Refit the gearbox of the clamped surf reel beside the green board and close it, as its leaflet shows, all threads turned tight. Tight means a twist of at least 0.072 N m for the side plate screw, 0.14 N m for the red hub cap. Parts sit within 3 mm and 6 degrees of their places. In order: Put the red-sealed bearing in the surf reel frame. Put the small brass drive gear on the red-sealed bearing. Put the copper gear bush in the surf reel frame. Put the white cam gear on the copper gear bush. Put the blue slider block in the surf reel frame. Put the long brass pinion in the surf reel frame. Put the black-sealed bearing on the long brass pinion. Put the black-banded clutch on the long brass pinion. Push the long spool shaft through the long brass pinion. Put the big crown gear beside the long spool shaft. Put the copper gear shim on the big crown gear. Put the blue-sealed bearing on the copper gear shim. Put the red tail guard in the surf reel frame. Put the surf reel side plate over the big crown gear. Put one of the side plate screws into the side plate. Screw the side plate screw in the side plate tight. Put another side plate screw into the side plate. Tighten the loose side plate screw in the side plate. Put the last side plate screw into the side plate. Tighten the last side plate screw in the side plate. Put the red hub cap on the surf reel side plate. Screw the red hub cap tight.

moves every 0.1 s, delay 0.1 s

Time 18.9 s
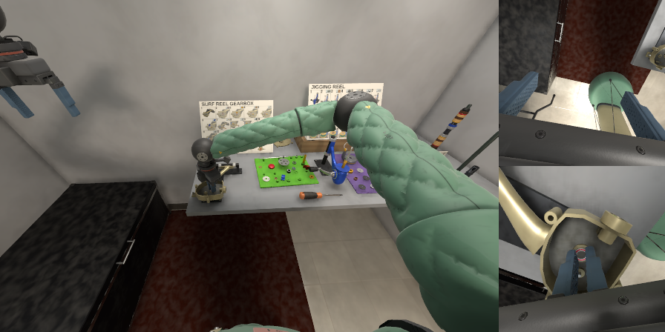C542 R461649375500600500568500426012e581558372 L368554360500600500600500506110e309535257 E496541

R504478501501497499500
R515474503502494499500
R528476505502491498522
R543483509502491498500
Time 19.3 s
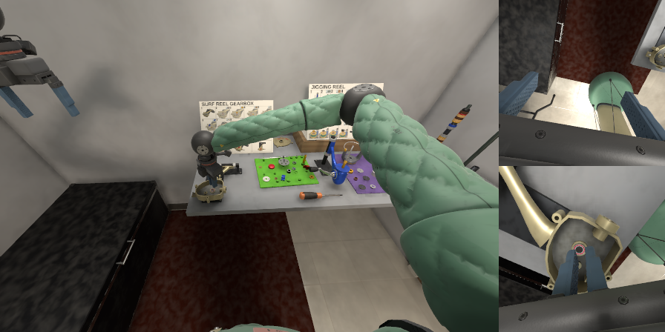C542 R465640376501600502572501430012e584553372 L368554360500600500600500506110e310535257 E496541

R552493511502491498500e544483489
R557499512502491498500
R558500512502490498500
R558502511502490498500
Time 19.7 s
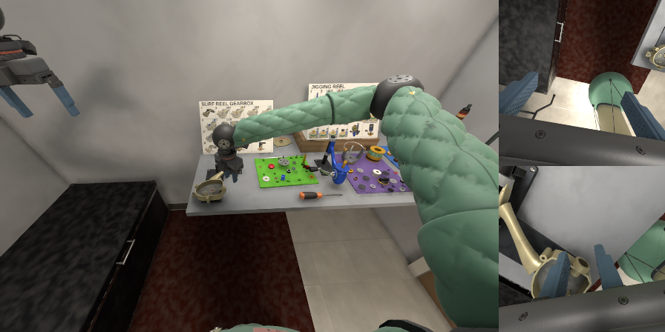C542 R485636380503600506581501441034e601547367 L368554360500600500600500506110e309535257 E496541

R559502511503491498500
R558502511503491498500e546490478
R557502512502491498500
R557502512502490498500
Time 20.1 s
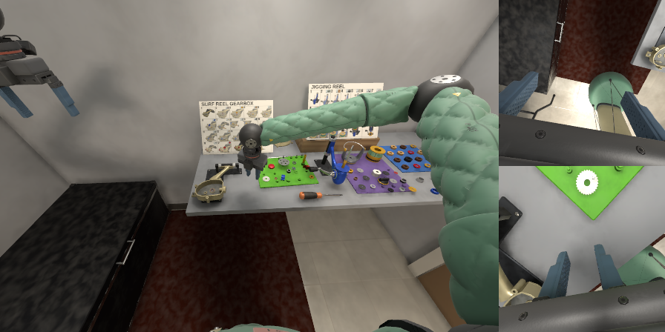C542 R509636384505599510588501452034e622545359 L368554360500600500600500506110e309535257 E496541

R558502512503490498500
R558502511503490498500e545496469
R557502511503491499500e543496467
R556502511503491499500
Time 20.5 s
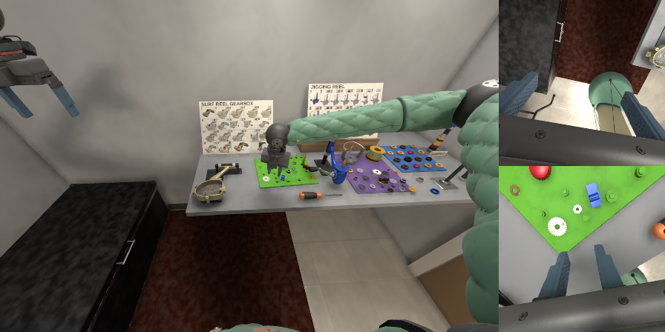C542 R532636388505599515594500465034e641544347 L368554360500600500600500506110e309535257 E496541

R556502512503491499500
R556502511503491499500
R557502512503491499500e538501460
R557502511503491499500e537501458
